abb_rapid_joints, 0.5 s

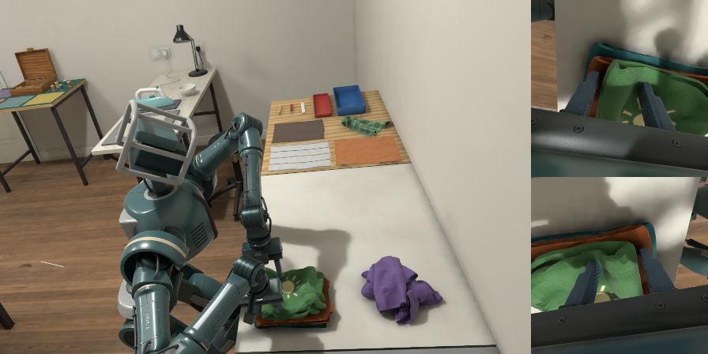R joints 67 76 -58 134 -82 85 -35, 332 -234 60, 8 27 -96, -100 -3 -9, 52. L joints 131 -8 -116 102 125 -51 4, 327 -112 61, 8 -11 -99, 100 5 8, 52. Torso joints 253. Base. Camera 503 -1007 950, -13 85 -51, 99 7 -14
T_ROB_R: MoveAbsJ [66.8,75.9,-57.6,134.1,-82.5,85.5,-35.4], vmax, fine, tool0;
T_ROB_R: g_MoveTo 52.2;
T_ROB_L: MoveAbsJ [130.7,-8.2,-116.3,102.4,124.6,-50.6,4.4], vmax, fine, tool0;
T_ROB_L: g_MoveTo 52.2;
Set_torso [253.4];
Set_base [0.0,0.0,0.0];

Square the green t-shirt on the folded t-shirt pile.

T_ROB_R: MoveAbsJ [66.8,74.6,-57.9,132.6,-82.9,86.2,-35.5], vmax, fine, tool0;
T_ROB_R: g_MoveTo 35.8;
T_ROB_L: MoveAbsJ [130.0,-8.0,-116.7,101.7,124.3,-50.7,3.7], vmax, fine, tool0;
T_ROB_L: g_MoveTo 35.5;
Set_base [-0.1,-0.2,0.0];
